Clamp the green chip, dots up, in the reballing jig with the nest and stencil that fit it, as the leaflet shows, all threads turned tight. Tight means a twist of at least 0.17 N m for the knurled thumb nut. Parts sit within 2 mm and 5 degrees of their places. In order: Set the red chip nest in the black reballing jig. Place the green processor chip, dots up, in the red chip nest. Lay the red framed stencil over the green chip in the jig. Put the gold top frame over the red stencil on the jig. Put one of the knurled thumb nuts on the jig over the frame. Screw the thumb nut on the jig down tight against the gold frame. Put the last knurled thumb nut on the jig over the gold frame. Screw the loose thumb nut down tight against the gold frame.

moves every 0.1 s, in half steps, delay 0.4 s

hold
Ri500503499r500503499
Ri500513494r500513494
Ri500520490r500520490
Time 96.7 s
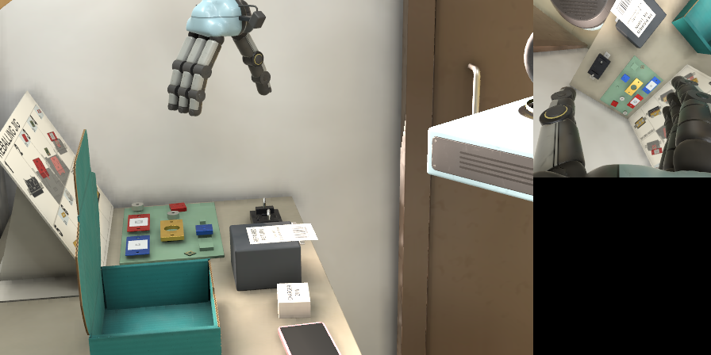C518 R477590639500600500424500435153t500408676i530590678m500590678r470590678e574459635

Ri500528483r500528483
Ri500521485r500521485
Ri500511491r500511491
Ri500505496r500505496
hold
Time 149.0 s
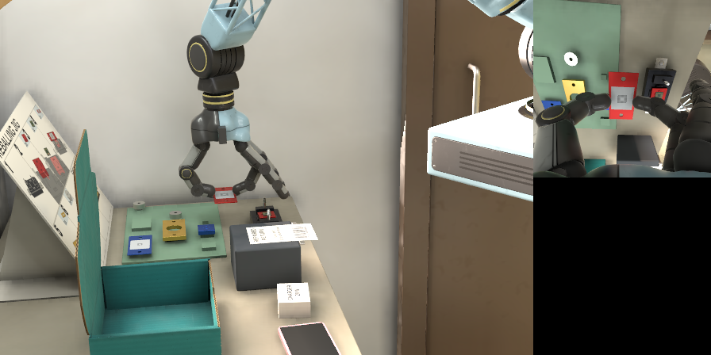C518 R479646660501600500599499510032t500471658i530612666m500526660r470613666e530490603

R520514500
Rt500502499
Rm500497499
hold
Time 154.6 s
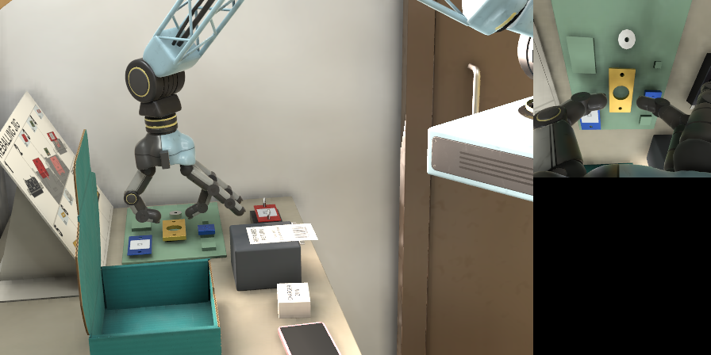C518 R449655649505600501599495510045t500465658i530625657m500533660r470625657e516511594

R500516500
R500520500
R501516501
R501512501
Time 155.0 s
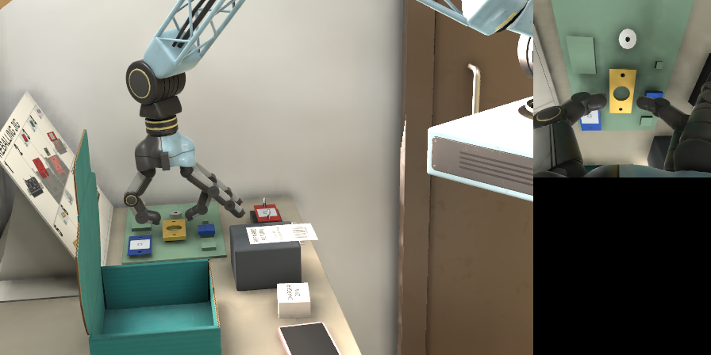C518 R449655649505600501599495510045t500465658i530625657m500533660r470625657e516511594

R500508500
hold
hold
hold
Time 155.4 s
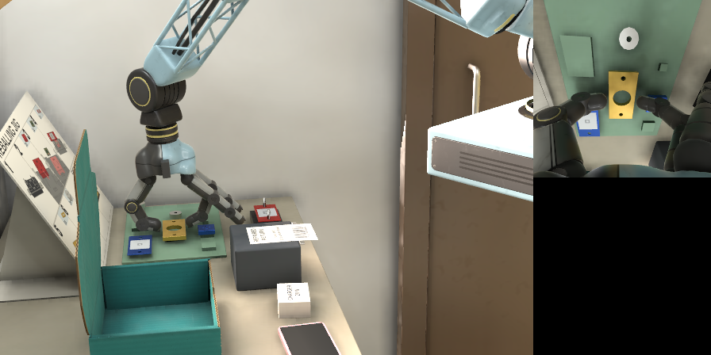C518 R449659649505600501599495510045t500465658i530625657m500533660r470625657e514513595

Rt500502500m500497500
Rt500505500m500495500
Rt500507500
Rm500495500
Rt500500499m500499500
Rt500500499i500496503m500497499r500496504
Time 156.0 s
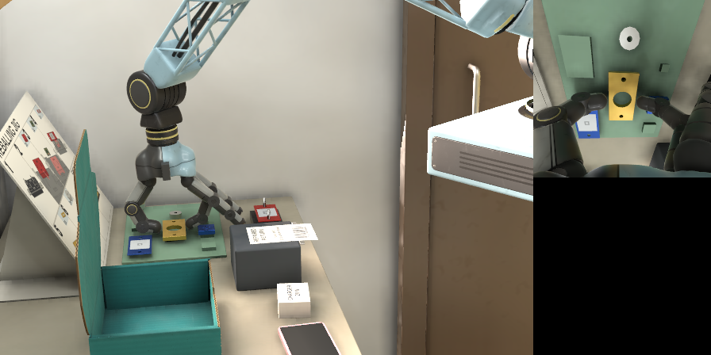C518 R449659649505600501599495510041t500466658i530625657m500530660r470625657e514513595

Ri500494505r500493506
R500502500t500502499i500493506m500496498r500493506
Ri500492506m500497499
Ri500493505r500495503
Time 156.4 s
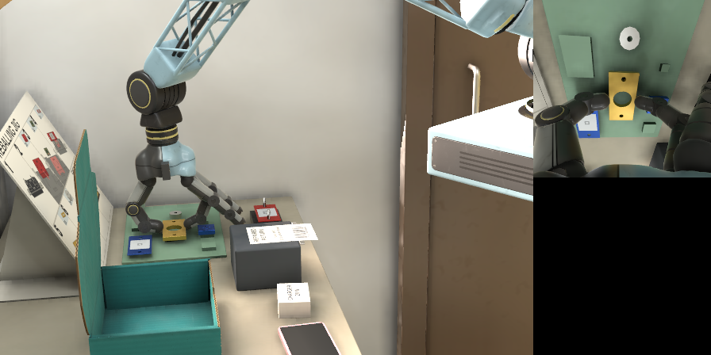C518 R449659649505600501599495510038t500468658i530624658m500529660r470624657e514513595

Rr500496503
Ri500497502r500495503
Rr500496503
hold
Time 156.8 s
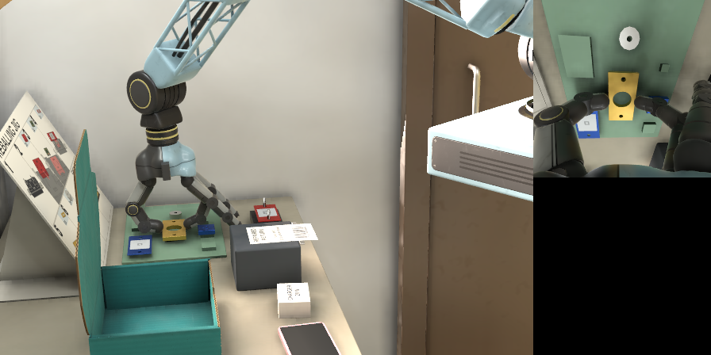C518 R449659649505600501599495510038t500468658i530614665m500529660r470617664e514513595

hold
R500500500
R500498500
R500494500
R500490500
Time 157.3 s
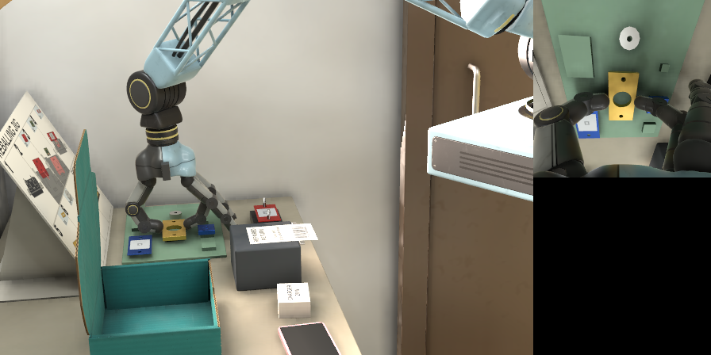C518 R449659649505600501599495510038t500468658i530612667m500529660r470611668e514513595

R501488501i500499501m500497499
R501486501
hold
R500496500t500502500
hold
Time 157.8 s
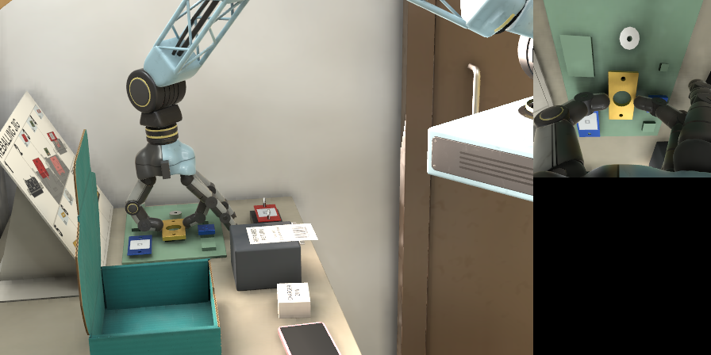C518 R449658649505600501599495510036t500469657i530612667m500528660r470611668e515512595

hold
R504480501
R510460501
R530446507
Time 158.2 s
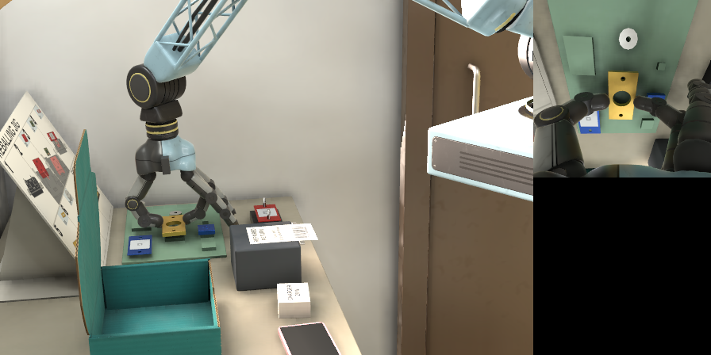C518 R449656649505600501599495510036t500469658i530611668m500528660r470611668e515512595

R555448512
R578466518499500501500
R593484522
R599496525500500500500
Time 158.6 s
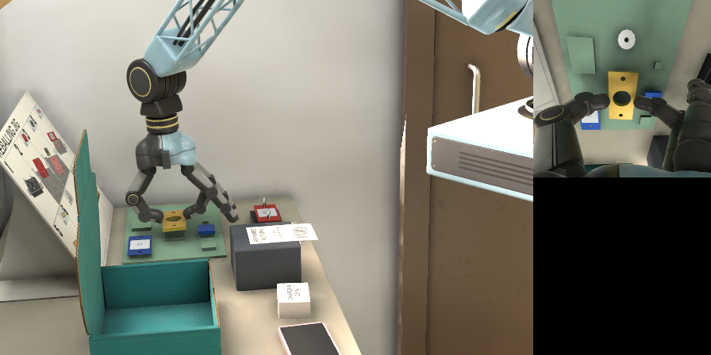C518 R450651649505600501599495510036t500469658i530611668m500528660r470611668e519506594

R599500522
R596500519500500500500
R591500519
R574504519
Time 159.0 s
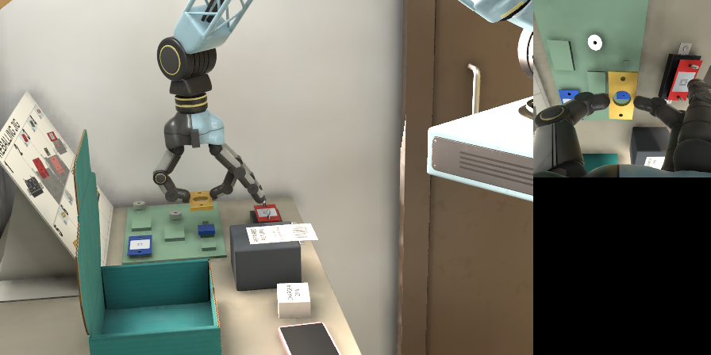C518 R470645654503600500599497510036t500469658i530611668m500528660r470611668e527493597

R554508514501500499500
R533512507
R518512504
R507508501
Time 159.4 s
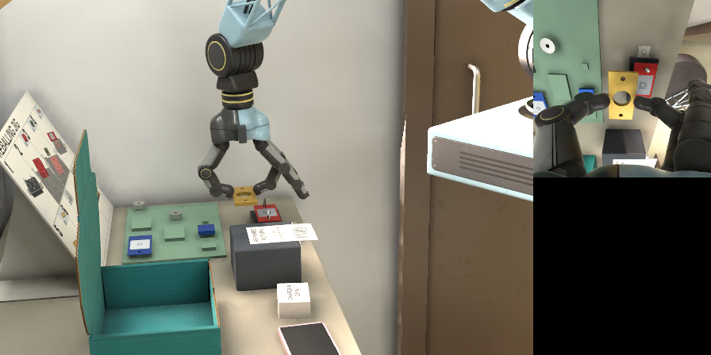C518 R489645658502600500599498510036t500469658i530611668m500528660r470611668e534485603

hold
hold
hold
R500502503
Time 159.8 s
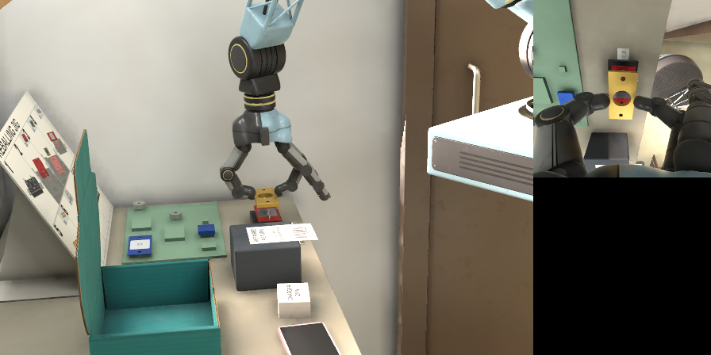C518 R494648659503600501599497510036t500469658i530611668m500528660r470611668e534485605

R500506503
R500508500
R500508500
R500508500
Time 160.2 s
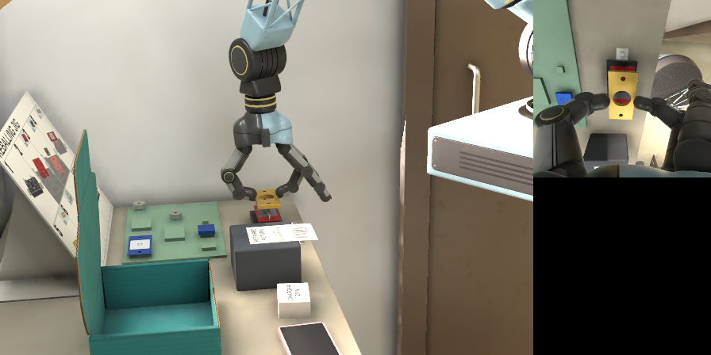C518 R494648659503600501599497510036t500469658i530611668m500528660r470611668e534485605

R500510500
R500512500e492508500
R501514501e490510501
R500514500e490510504
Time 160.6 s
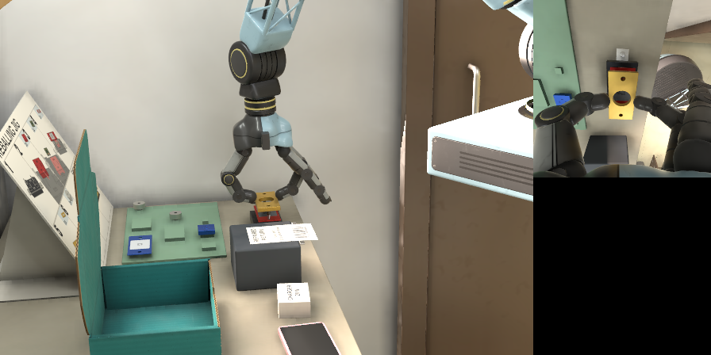C518 R494650659503600501599497510036t500469658i530611668m500528660r470611668e533486605

R500514500e494508506
Re496504504
R501502501
hold
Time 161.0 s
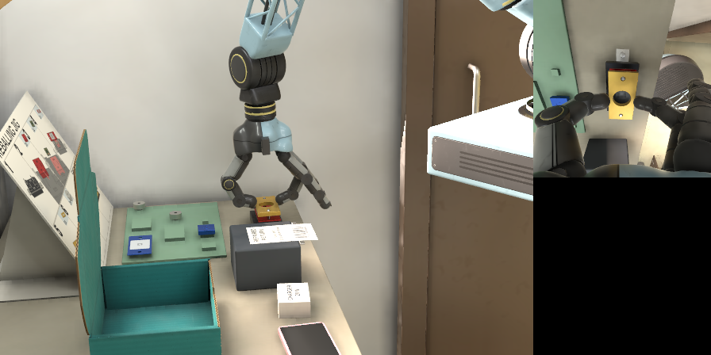C518 R494653659503600501599497510036t500469658i530611668m500528660r470611668e531488606

hold
hold
Rm500498500
Rt500501500m500499500
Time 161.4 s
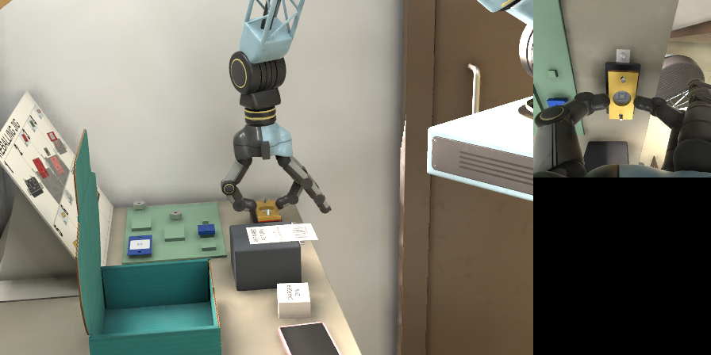C518 R494654659503600501599497510036t500469658i530611668m500528660r470611668e530489606

Rt500499500m500501500
hold
Rt500498500m500502500
Rt500498500
Rt500496500i500507495m500504500r500507495
Rt500497500i500510492r500510492
Ri500511492r500511492
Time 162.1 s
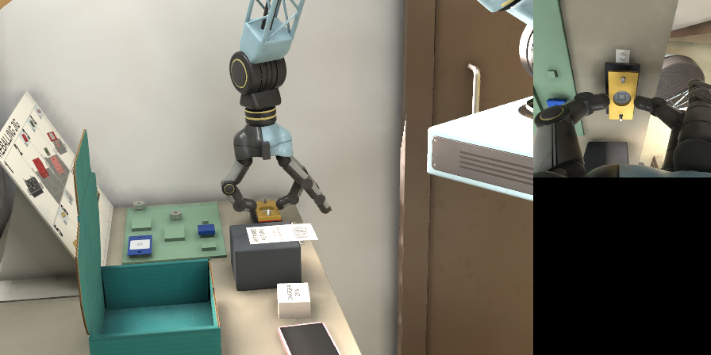C518 R494654659503600501599497510039t500468658i530611668m500530660r470611668e530489606

Ri500508494r500508494
Ri500505496
R500492500r500502498
R500484500
R500482500i500501499
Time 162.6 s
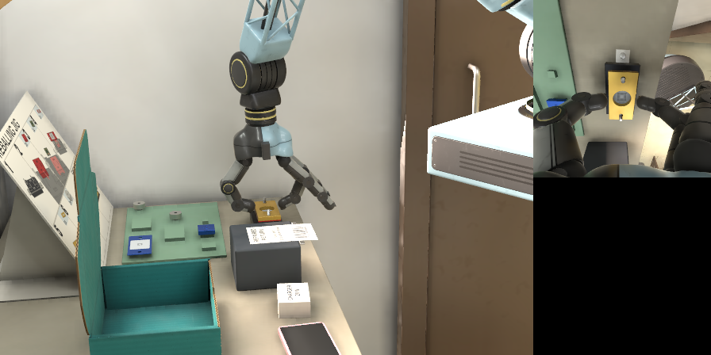C518 R494654659503600501599497510045t500465658i530623659m500533660r470623659e530489606

R500486500r500503497
R500492500
Rr500504496
Ri500502498
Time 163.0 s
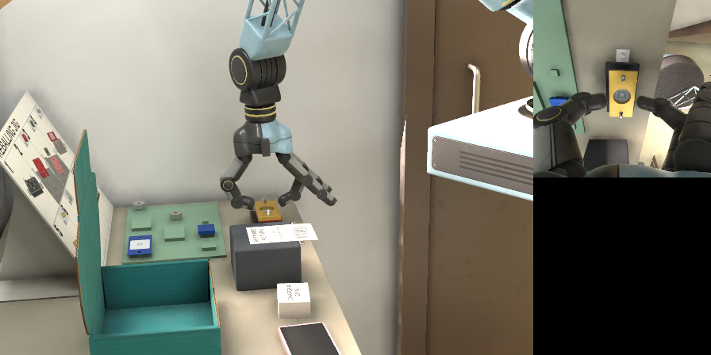C518 R494652659503600501599497510045t500465658i530624658m500533660r470622660e531487605

hold
R499498501499494501500t500504500m500498500r500503497
R486490500499466501500t500507500i500502498m500495500
R470484502499436501500
R453486502499412501500t500505500m500495500
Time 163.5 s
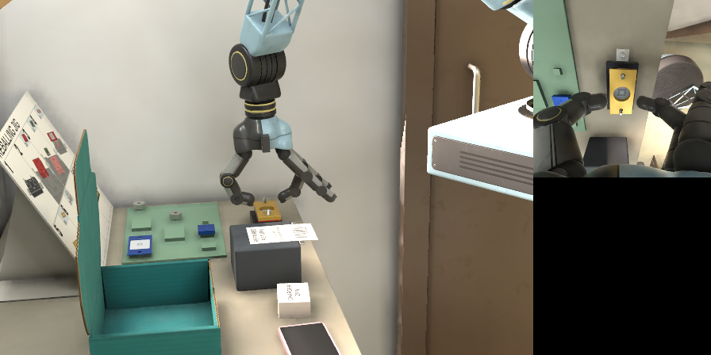C518 R494651659503600501599497510045t500465658i530623659m500533660r470622659e532487605

R442492502497398500500t500501500m500499500
R438496503497392500500t500502498i500501499m500493497r500502498
R438500503499392501500t500499500i500503497m500499500r500503497
R439500507497394503500t500499500i500503497
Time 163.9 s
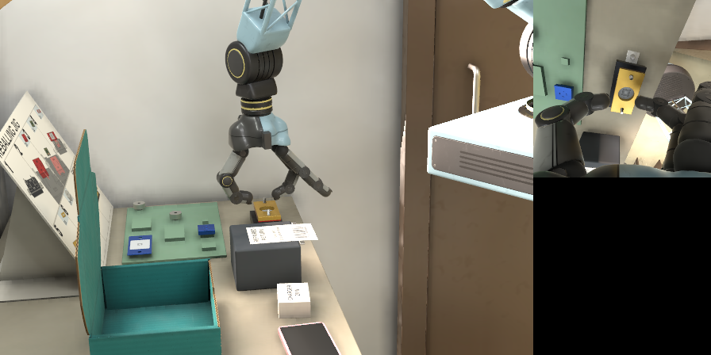C518 R488648660502600501586498550034t500471658i530622659m500528660r470621660e534485610

R441500512497394503500t500505498i500501499m500492497r500502498
R442500516499392501500t500501500i500503497m500500501r500505496
R442500519500394503500t500502499i500503497m500497499r500504496
R442500521500396503500t500499501i500505496m500503502r500505496e495520559
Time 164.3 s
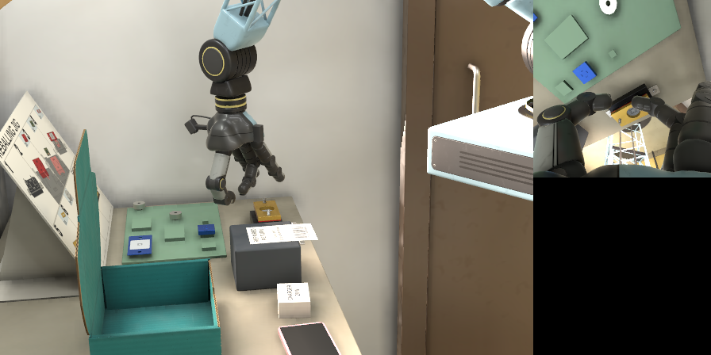C518 R474648661501600501523499597031t500472658i530622660m500525659r470620661e532486621

R446500526500398503500r500505496e495522559
R448504524500398503500e495526562
R448508524500400503500i500501499r500503497
R456516521500416503500
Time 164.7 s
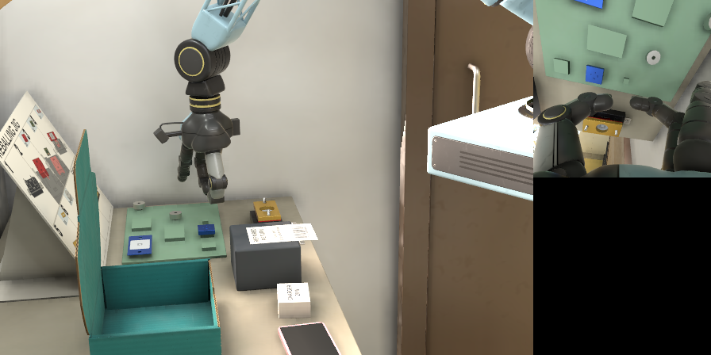C518 R462648665499600501445499584026t500474657i530621660m500522659r470621661e531490634

R465524519500436503500
R477526511501462501500
R490524504
R499514499
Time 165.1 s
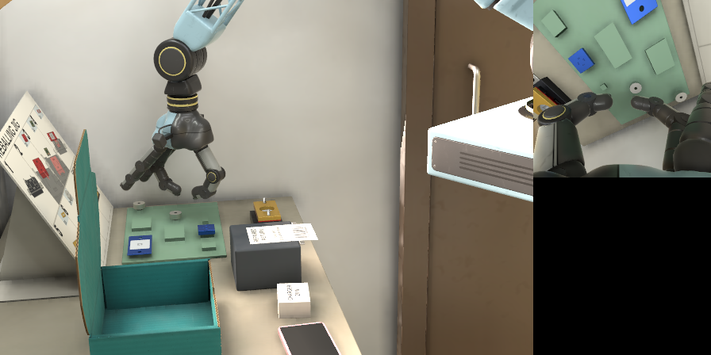C518 R452649669498600500406498533028t500473658i530625657m500524660r470625657e529497647

hold
R501500501
hold
hold
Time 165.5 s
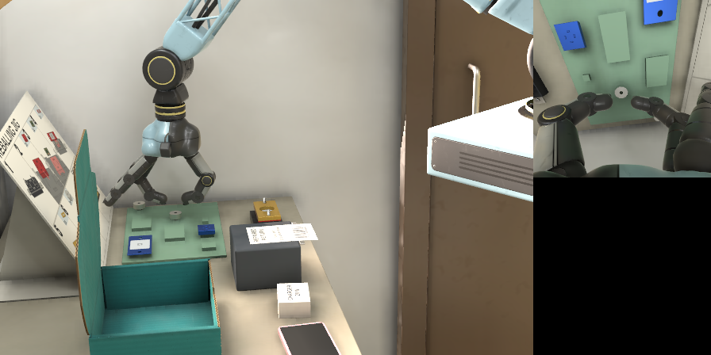C518 R448654671498600500401498510028t500473658i530625657m500524660r470625657e527501650

R501508501
R501520501500498500500
R500524503
R500520500
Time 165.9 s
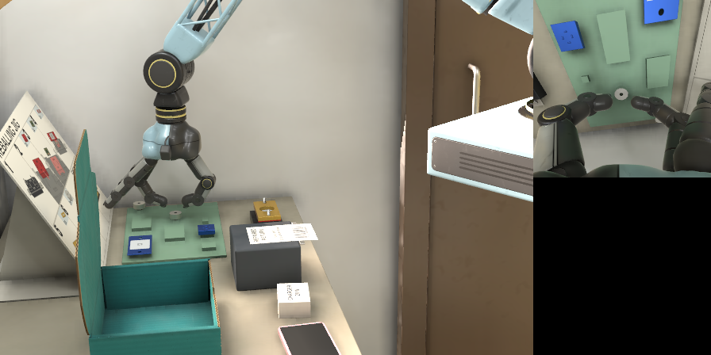C518 R448655671497600500401497510028t500473658i530625657m500524660r470625657e527501650

hold
R500502500
hold
R501500501
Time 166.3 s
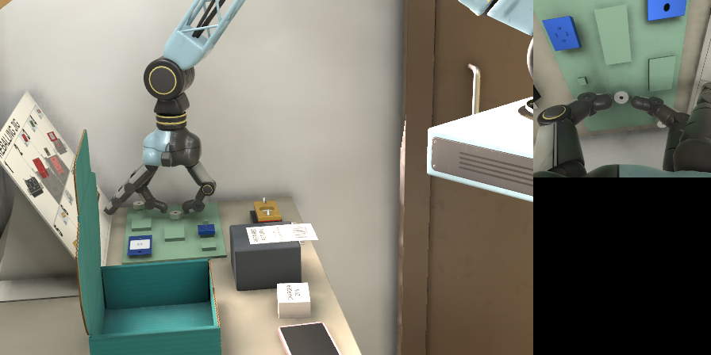C518 R448659672497600500400497510028t500473658i530625657m500524660r470625656e525504651

Rt500501500m500499500
Rt500505500m500496500
hold
Rt500505500m500495500
Rm500495500
Rt500498500m500499500
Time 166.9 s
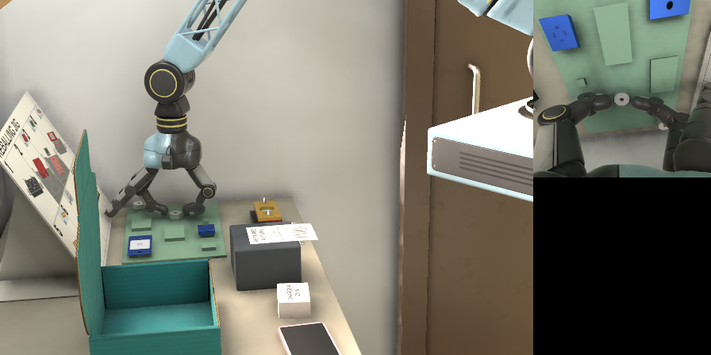C518 R448659672497600500400497510027t500474658i530625657m500523660r470625656e525504651

Rt500500499i500497503m500498499r500496503
Ri500495505r500493506
Rt500502499i500494505m500497498r500493506
Rm500497499r500494505
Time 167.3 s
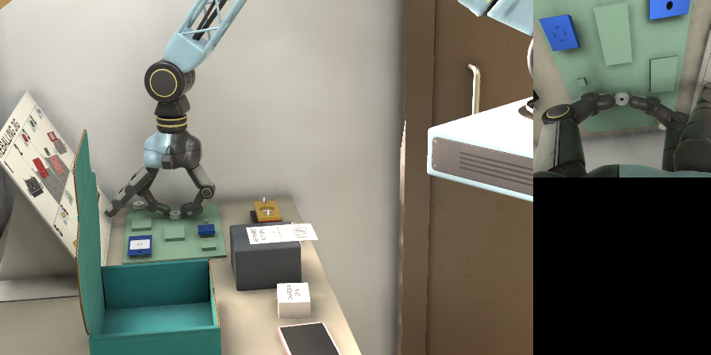C518 R448659672497600500400497510019t500477658i530625657m500520660r470625656e525504651

Ri500496503r500492506
Ri500495504
Ri500495504r500495503
hold
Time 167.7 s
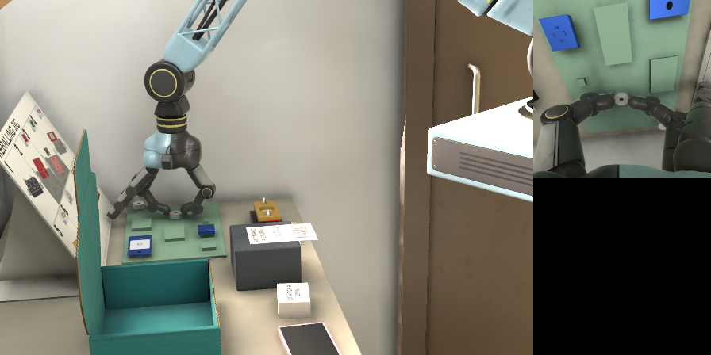C518 R448659672497600500400497510019t500477657i530619662m500519660r470618663e525504651

hold
hold
R500498500
R500494500
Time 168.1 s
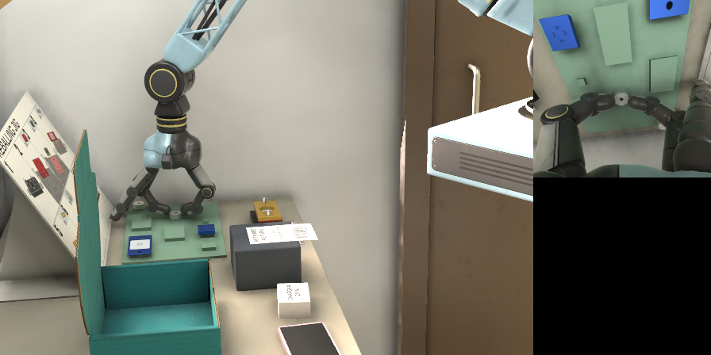C518 R448659672497600500400497510019t500477657i530613666m500519660r470610667e525504651

R500490500i500501499
R500486500
R500486500
Ri500498501
hold
